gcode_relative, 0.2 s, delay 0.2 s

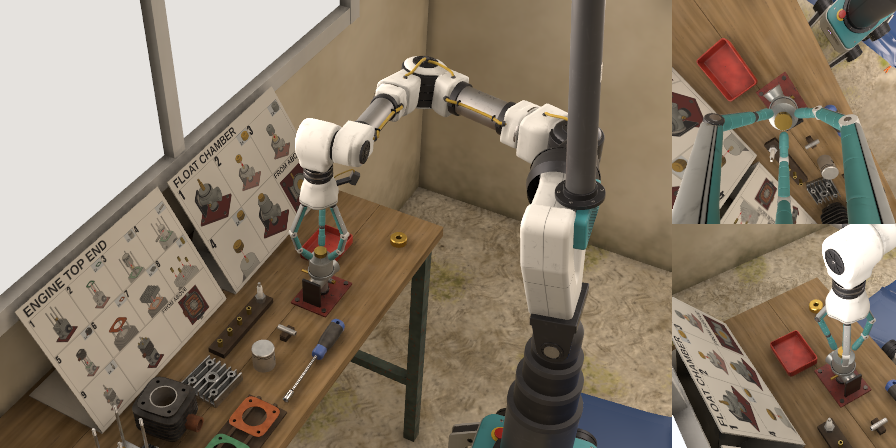R 522 14 132, 0 0 -100, -31 95 0, 38, tips 0 -25 199, 22 13 200, -22 13 200. Camera -106 1427 1544, 29 -70 -65, -93 -38 -1

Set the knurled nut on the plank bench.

G91 G1 X0.6 Y-0.1 Z-0.2 A0.0 B0.0 C-7.0 S38.3
